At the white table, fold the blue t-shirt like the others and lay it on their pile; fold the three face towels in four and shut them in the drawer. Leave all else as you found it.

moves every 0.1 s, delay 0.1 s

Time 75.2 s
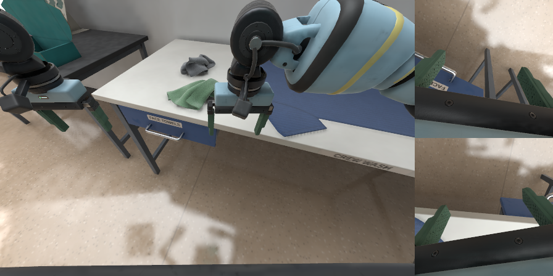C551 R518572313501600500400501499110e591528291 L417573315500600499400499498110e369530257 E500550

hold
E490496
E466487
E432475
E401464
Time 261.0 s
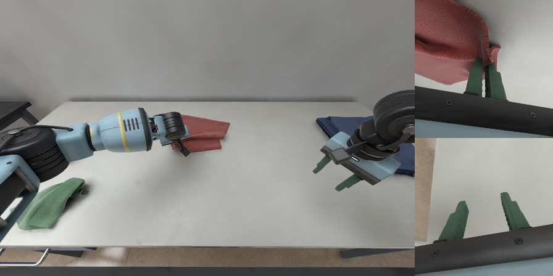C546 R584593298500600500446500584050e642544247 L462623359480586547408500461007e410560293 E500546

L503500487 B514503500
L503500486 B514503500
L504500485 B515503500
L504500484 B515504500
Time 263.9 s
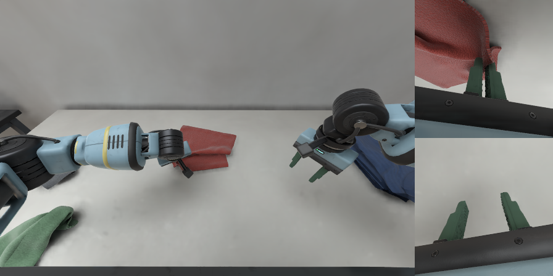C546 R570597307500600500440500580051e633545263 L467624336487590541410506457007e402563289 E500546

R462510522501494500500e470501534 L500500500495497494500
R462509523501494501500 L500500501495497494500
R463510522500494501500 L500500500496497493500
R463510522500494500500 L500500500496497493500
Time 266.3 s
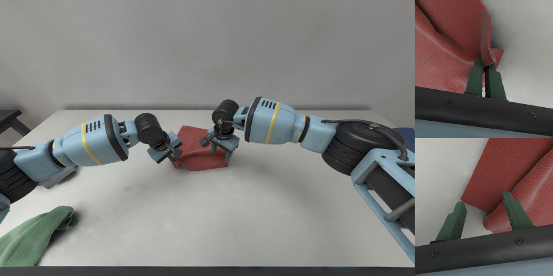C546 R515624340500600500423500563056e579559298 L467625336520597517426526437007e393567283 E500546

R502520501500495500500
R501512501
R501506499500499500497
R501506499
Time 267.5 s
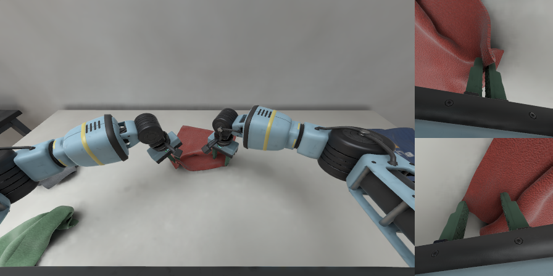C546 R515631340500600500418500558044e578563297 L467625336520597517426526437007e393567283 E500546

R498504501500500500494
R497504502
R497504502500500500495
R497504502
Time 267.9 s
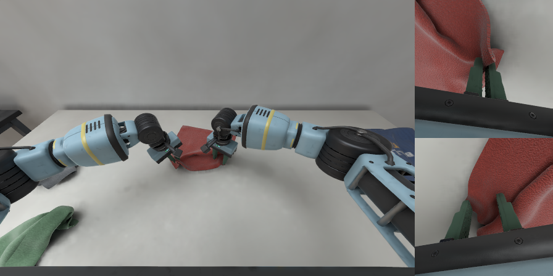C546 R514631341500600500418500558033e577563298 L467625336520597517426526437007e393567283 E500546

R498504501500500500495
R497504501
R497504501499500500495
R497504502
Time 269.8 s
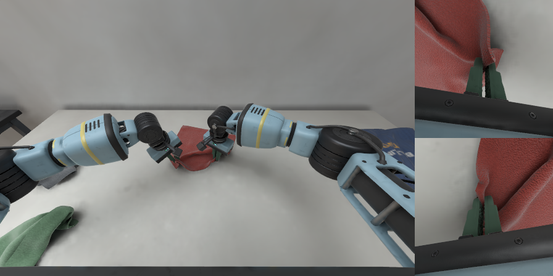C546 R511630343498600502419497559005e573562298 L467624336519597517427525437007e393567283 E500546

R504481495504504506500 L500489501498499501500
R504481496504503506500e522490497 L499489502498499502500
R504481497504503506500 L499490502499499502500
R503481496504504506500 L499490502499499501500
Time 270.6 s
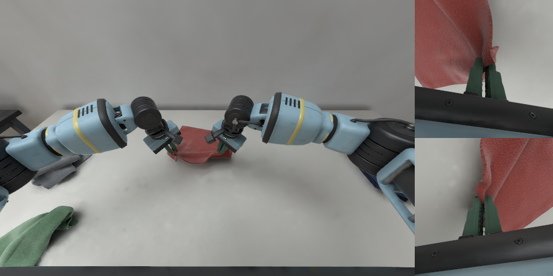C546 R514612339484597515428478566005e591556295 L466612337516598515429522433007e394562285 E500546

R505465491502503503500 L501465494502497498500e493484499
R506466491502504502500 L501465494502496497500e493483499
R505466491503504502500 L501465494502496497500
R505465491503503502500 L500466494502497498500
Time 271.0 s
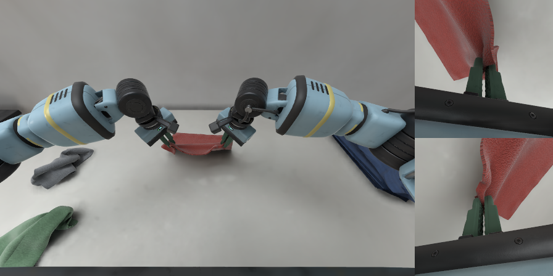C546 R516595334480596520433472569005e598547293 L467595333519596521434528430007e390554284 E500546

R505466490502503502500 L500466493502497498500
R504469488501503502500 L500469489
R502473484e506483496 L500472484501498499500
R502474482501501500500 L499474482
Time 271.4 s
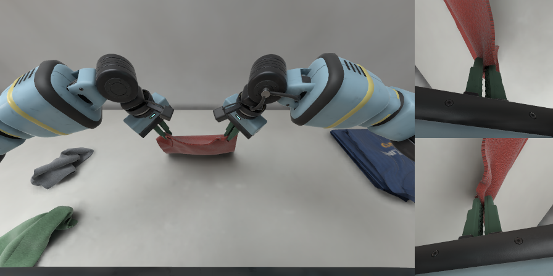C546 R518583330478595523436468570005e601543292 L467583330521595523437531429007e389549284 E500546

R501474481501501500500 L498474481
R501474481 L499474481500499500500
R502474482500501500500 L499473482
R502474482500502500500 L499474481500499500500e495483496
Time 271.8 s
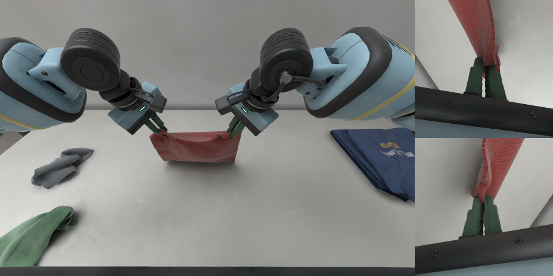C546 R518571322478594524437467570005e603536290 L467571322521594525439533428007e387545283 E500546

R502473481501502500500 L499473481501499500500
R501474481 L498473481501499500500
R501476483500501500500 L498475483500499500500
R501485490 L499485490
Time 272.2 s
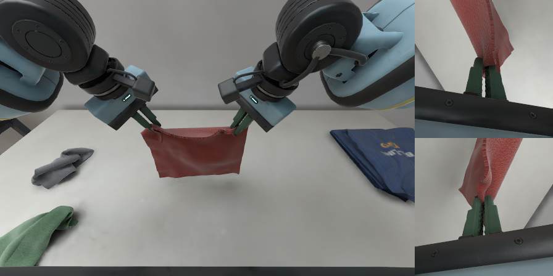C546 R518560314477594526438466571005e604530289 L467560314522594527440535428007e386538281 E500546

hold
R501501500 L499500500
hold
hold
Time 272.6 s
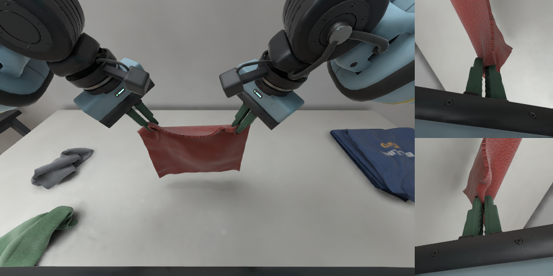C546 R518557312477594526439466571005e604528288 L467557312522594526440534428007e386536281 E500546

hold
hold
hold
hold
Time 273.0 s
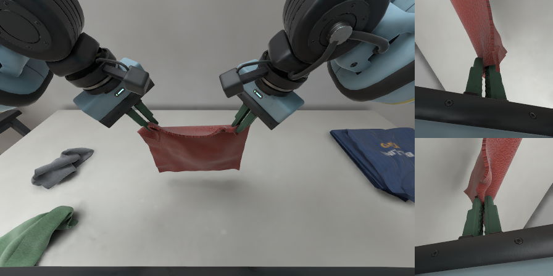C546 R518557312477594526439466571005e604528288 L467557312522594526440534428007e386536281 E500546

hold
hold
hold
hold
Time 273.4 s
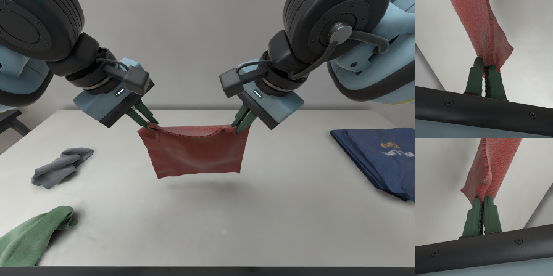C546 R518557312477594526439466571005e604528288 L467557312522594526440534428007e386536281 E500546

hold
hold
hold
hold
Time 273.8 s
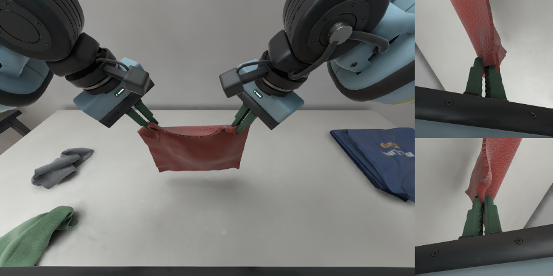C546 R518557312477594526439466571005e604528288 L467557312522594526440534428007e386536281 E500546

hold
hold
hold
hold
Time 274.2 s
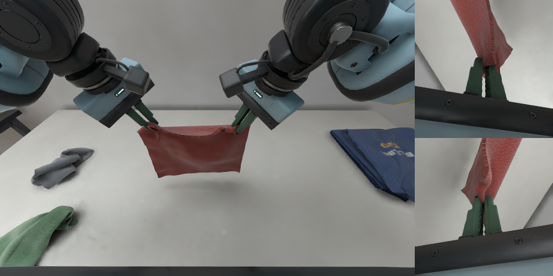C546 R518557312477594526439466571005e604528288 L467557312522594526440534428007e386536281 E500546

hold
hold
hold
hold
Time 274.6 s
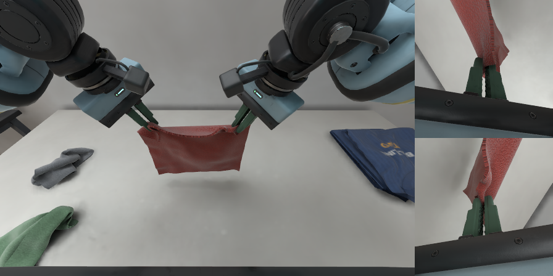C546 R518557312477594526439466571005e604528288 L467557312522594526440534428007e386536281 E500546

hold
hold
hold
hold
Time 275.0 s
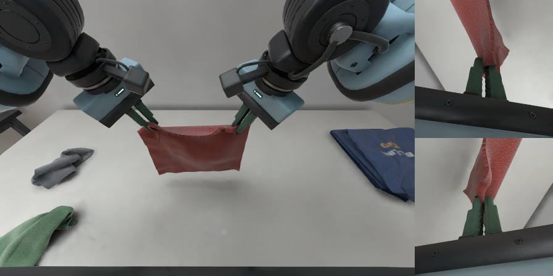C546 R518557312477594526439466571005e604528288 L467557312522594526440534428007e386536281 E500546

hold
hold
hold
hold
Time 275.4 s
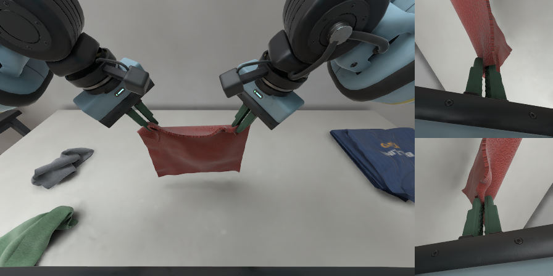C546 R518557312477594526439466571005e604528288 L467557312522594526440534428007e386536281 E500546

hold
hold
hold
hold
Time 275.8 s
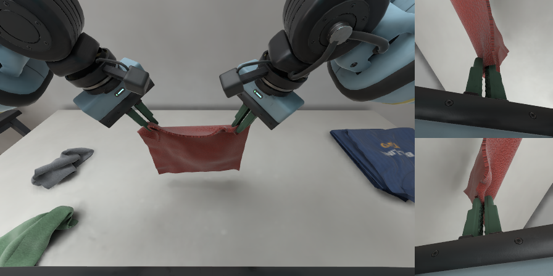C546 R518557312477594526439466571005e604528288 L467557312522594526440534428007e386536281 E500546

hold
hold
R501504493 L499504493
R501507486499500499500 L499507486499500501500
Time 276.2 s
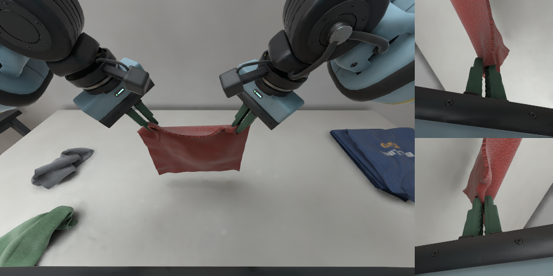C546 R518557312477594526439466571005e604528288 L467557312522594526440534428007e386536281 E500546

R501508483499500498500 L499508483
R501508483 L498508483499500502500
R501509483499501498500 L498509483498500502500
R501510485498501498500 L499510484
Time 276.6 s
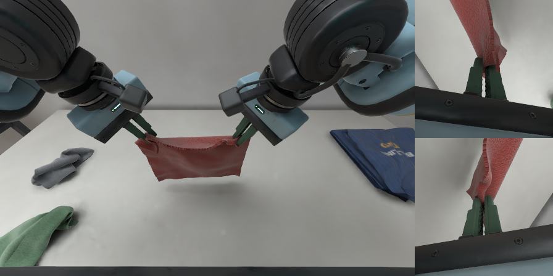C546 R518561305479594525438467571005e604528288 L467561304521595525439533427007e385536280 E500546

R501512493498500498500 L499512493498499502500
R501513502498500498500e501504501 L499513503498499502500
R501514508498500498500e499503501 L499514508498500502500
R501514509498500498500 L499515509498500502500
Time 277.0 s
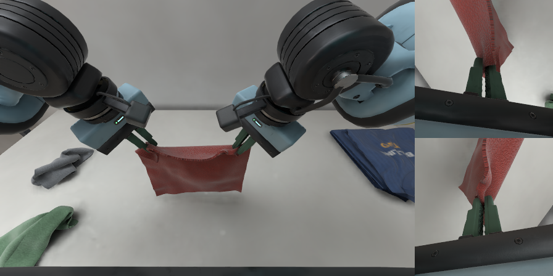C546 R518565303481595522438470572005e604529288 L467565302519595523440530426007e385538280 E500546

R501514508498500498500 L499515508498500502500
R501515508498500498500 L499515509498500503500
R501515512498500498500 L499514512
R501514515 L499514514499501502500
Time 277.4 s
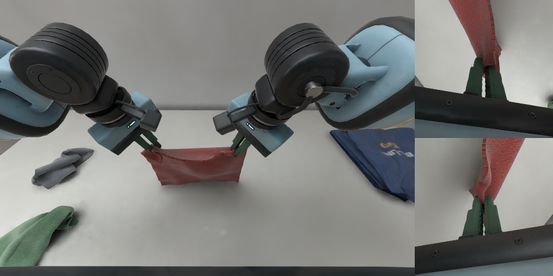C546 R518571306482596520437473573005e603533289 L467571306517596520439526426007e386541281 E500546

R501514516498500498500 L499514516498501501500
R501514516 L499514516
R500514516499499499500 L498515516499501502500
R500514516499499499500 L498514516
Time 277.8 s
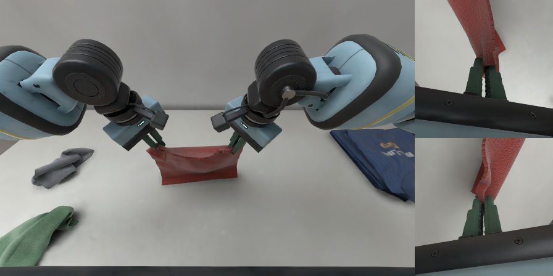C546 R518577313484597518436476573005e602536290 L467577312517597518438524426007e387544282 E500546

R501514516499499498500 L499514516499501502500
R501514516 L499514516
R501514516499499498500 L499514516499501502500
R501514516 L499514516
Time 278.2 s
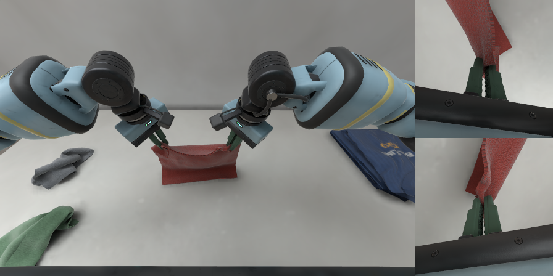C546 R518583320485598516434478572005e600540292 L467583320515598516436522427007e390548284 E500546

R501515516499499499500 L499515516499501501500e504503503
R501515517 L499515517499501501500
R501515517499500498500 L499515518
R500514517499500498500 L498515517500501502500
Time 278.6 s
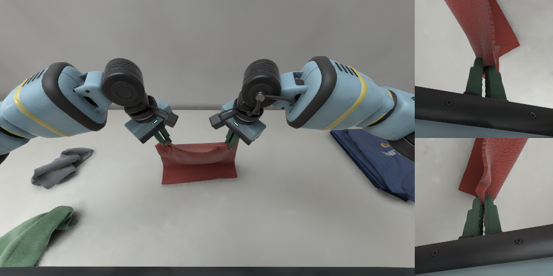C546 R518587326485598515433479572005e599542293 L467587326514598515435521427007e391549285 E500546

R500516517499499499500 L498515517
R501515517499499499500 L499515518
R501515517 L499515517499500501500
R501515518 L499515517499501501500
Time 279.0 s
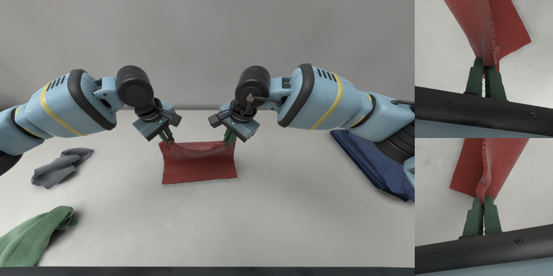C546 R518593333486598514432481571005e596545294 L467593333513598514434520428007e394551287 E500546

R501516518499499499500 L499515518
R501515517 L499516518500501501500
R500515517500499498500e491502503 L499516517499501502500
R501514516500499498500 L499514515
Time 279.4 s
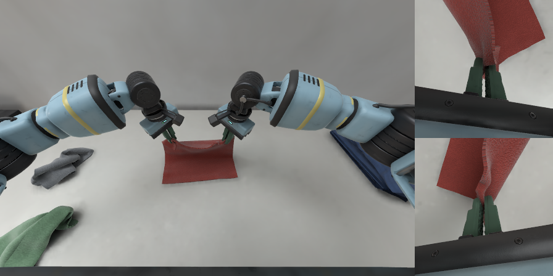C546 R518599340486598513432481571005e593548295 L467599340513598513433518428007e397554288 E500546

R501510510 L498509510
hold
L499502501
R501501500
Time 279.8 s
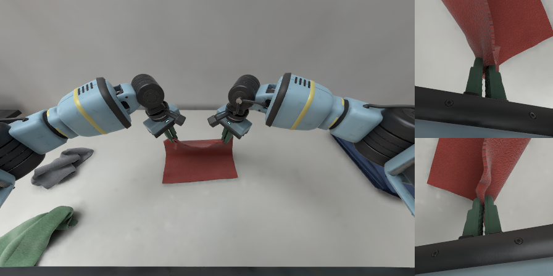C546 R518602343487598513431482570005e590549296 L467602343512598512432517428007e400555289 E500546

hold
hold
R501507499499499499500 L499507498
R502512497499498499500 L500512495499500501500
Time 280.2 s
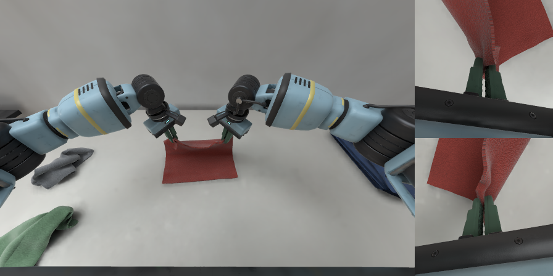C546 R518602344487598513431482570005e590549296 L467602343512598513432518428007e400555290 E500546

R502516496499498499500 L500515494
R502515497499498498500 L501515495499499502500
R502515497499497498500 L501516495
R502515496499497499500 L501515494e499503499
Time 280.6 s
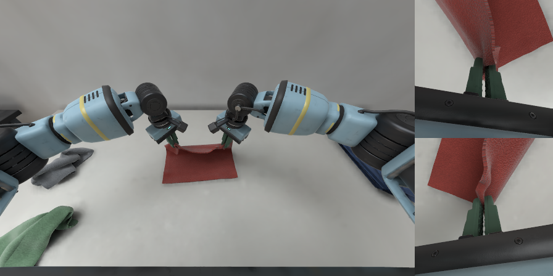C546 R518608342488599511429484568005e590551296 L468608341511599511433516428007e400558289 E500546

R502515496499498499500 L500515494499500501500
R502514496499498498500 L501514494499499501500
R502514493498497498500 L501514491498499502500
R502513491498498498500 L501513489
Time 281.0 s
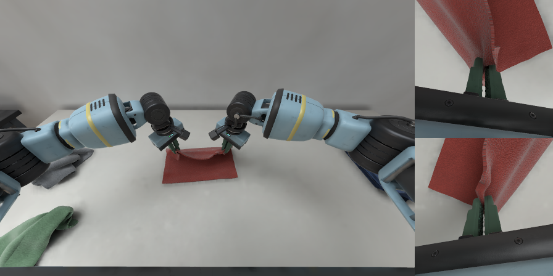C546 R519614340489599509426486566005e590554295 L468614338510599510433514427007e400560289 E500546

R502513490499498498500 L502513488498500502500
R502513489499498498500 L501513487498499502500
R502513489498498498500 L502513488498499502500
R501512489498498498500 L502513488498499502500
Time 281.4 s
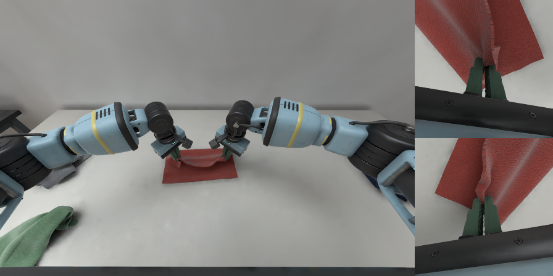C546 R519620336491599507424489564005e591557295 L469620333507599508434511426007e400563288 E500546

R501512490498498497500 L502512488498500502500
R501512490498498497500 L501512488498500502500
R501514490497498496500 L501514489496500503500
R501514491495498494500 L501514490495500505500
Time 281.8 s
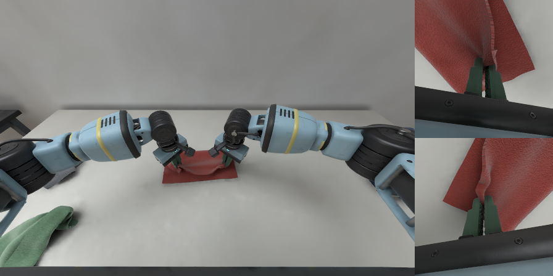C546 R520626331496600503422495562005e590560295 L470626327504600504434505425007e401566288 E500546

R500509495 L500509494496500504500
R500503498
hold
L500500500
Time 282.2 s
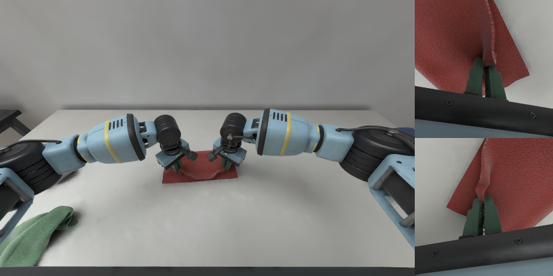C546 R520628329499600500421499561005e588560295 L470628326500600500434500425007e403567289 E500546

hold
R501501499500499499511 L499501500500500500510
R503503498 L497502498
R504503497500500500521 L496502496500500500511
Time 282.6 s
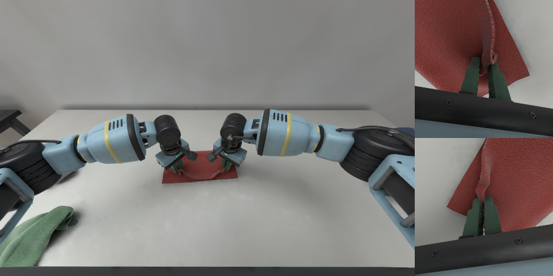C546 R520629329500600500420500560016e589560295 L470628325500600500434500425017e402567288 E500546

R504501497 L496501495
R504500497500500500510 L497500496500500500510
R504500496 L497500496
R505500496499500500510 L496500496500500500510
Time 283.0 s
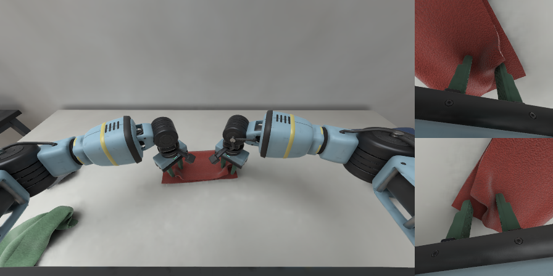C546 R522629327500600500420500561036e591561294 L468629323500600500434500425036e400567287 E500546

R505500497 L496500496e495496499
R505500497500500500509 L496500496500500500510
R504500496 L496499496
R504500497500500500510 L496500496500500500509
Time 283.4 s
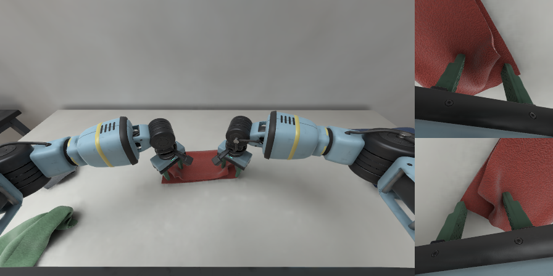C546 R524629326500600500420500561055e593561294 L466628322500600500434500425056e399566287 E500546

R505500497 L496500495
R504500497 L497500496
hold
R501498500 L500498500
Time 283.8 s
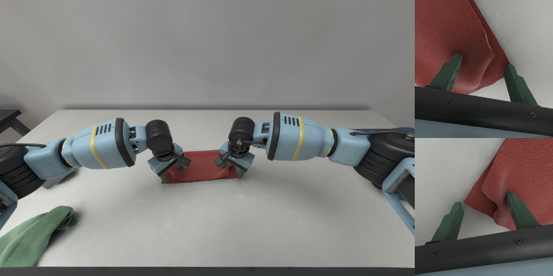C546 R526629325500600500420500561065e595560293 L465628320500600500434500425065e397566286 E500546

R501494500 L499494500
R502489500 L498489500
R502488500 L498488500
R502488500 L498488500
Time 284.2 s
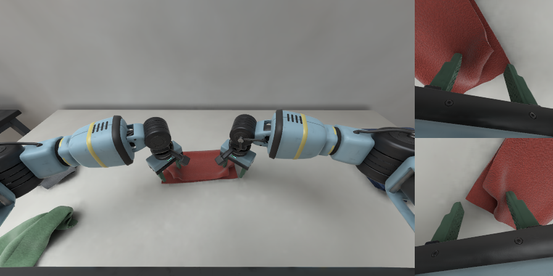C546 R526626325500600500421500561065e595559293 L465625320500600500434501425065e396565285 E500546

R502489500 L498488500
R504488500500498499500 L495488501500502500500
R509488501500494500500 L489489502500507500500
R513488502500491500497 L484489503500512500500
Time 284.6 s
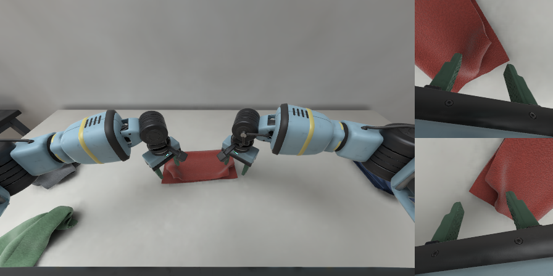C546 R528621325500600500419500559065e597557293 L463620320500600500432501427065e395563285 E500546

R515488503500489500500 L483488504500514500500
R514488503500489500500 L482488504500513501497
R514488503500489500500e511489495 L482489504500513501500
R514489502500489500500 L483489504500513500500
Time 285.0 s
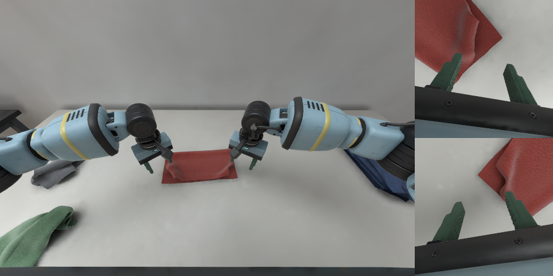C546 R534616326500600500411500546062e602554291 L455615322500600500419500441062e390560283 E500546

R515488502500489500500 L482488505500513500500
R515488502500490500497 L482489504500513500500
R514488503500490500500 L483488504500513500500
R511491502500491500500 L486490503500510500500
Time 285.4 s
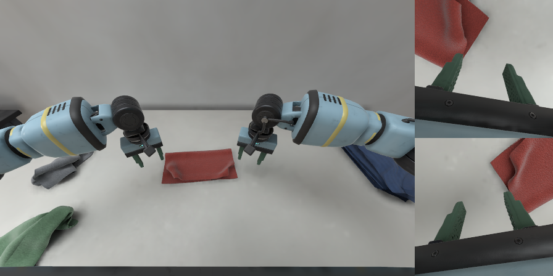C546 R540611327500600500405500531059e606550289 L448611324500600500409500459062e385557280 E500546

R506495501 L492495502500505500500
hold
hold
hold
hold
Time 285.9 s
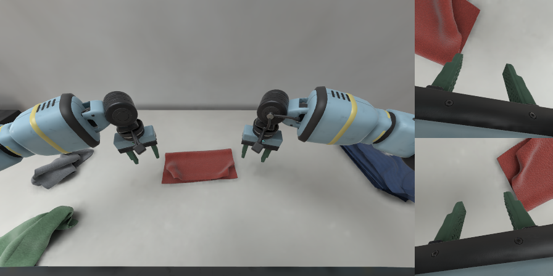C546 R542609328500600500403500525059e608549287 L445609325500600500406500465062e383555278 E500546

R498501500500501500500 L503501500500508500500
R496502500500502500500 L505502500500516500500e503497503
R495503500500503500500 L505503499500520500500
R495503500500503500500 L504502499500520501500
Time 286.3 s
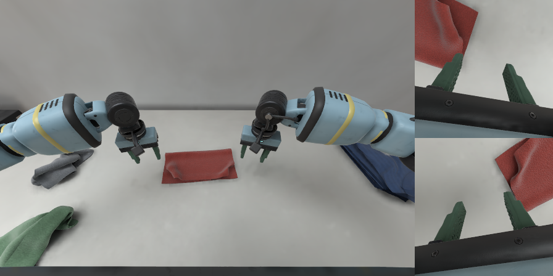C546 R541609328500600500404500527059e608549288 L446609325500600500402500479062e384555279 E500546

R495503500500503500500 L505503500500520501500
R496502500500503500500 L505503500500520500500
R496502500500503500500 L505503500500520500500
R495502499500503500500 L505502500500519500500
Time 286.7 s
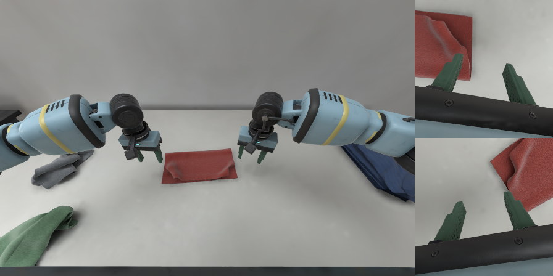C546 R539610328500600500405500531059e606550289 L448610324500600500400500510062e385555280 E500546

R495503499500503500500 L505502500500520500500
R495503500500503500500 L504503500500520500500
R495502500500504500500 L504503500500519500500e502497502
R495502500500503500500 L505502500500519500500
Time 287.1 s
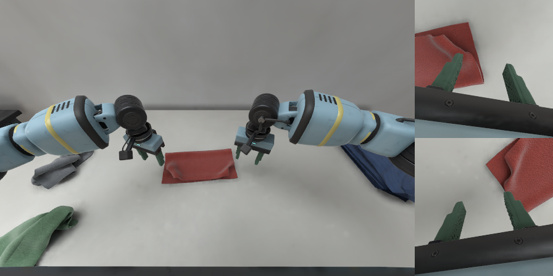C546 R537611328500600500407500536059e605551290 L450612324500600500408500538062e387556281 E500546

R495503500500503500500 L505502500500520500500
R495503499500503500500 L505502499500520500500
R496502499500503500500 L505502499500519500500
R496502500500503500500 L505502500501519500500
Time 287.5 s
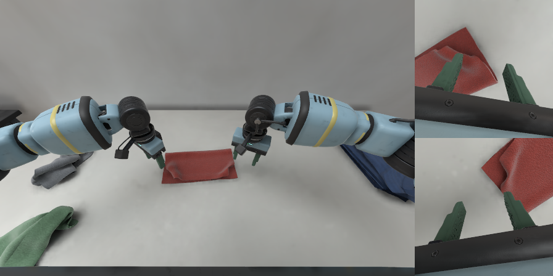C546 R535612327500600500408500540059e603551290 L452612324500600500423500564062e388555282 E500546

R495503500500503500500 L504503500501519500500
R495503500500503500500 L504503500500520500500
R495502500500503500500 L505503500500520500500
R495502500500503500500 L505503500500520500500
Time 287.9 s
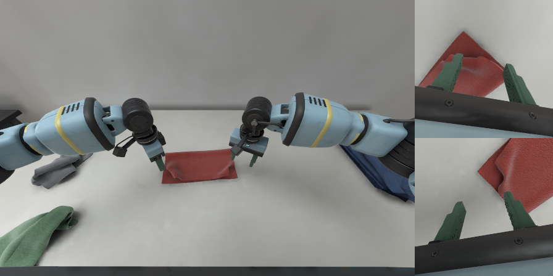C546 R533614327500600500410500544059e601552291 L454613324500600500445500583062e389556283 E500546

R495502500500503500500 L505503500500520500500e503497503
R495503500500503500500 L505502500500519500500
R496502500500503500500 L505501500500519500500
R495502500500503500500 L505502499500520500500
